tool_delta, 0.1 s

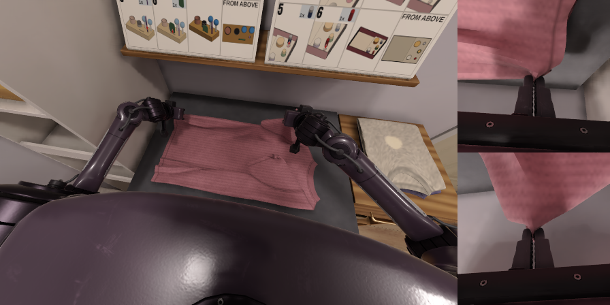R 255 470 416, 17 58 80, -98 0 20, 3. L -231 583 518, 13 77 63, -98 0 20, 2. Base. Head 11 62. Camera 660, 0 88 47, 100 0 0

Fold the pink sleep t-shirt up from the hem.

R506498486500500500497 L502500492500500500499 B500500500
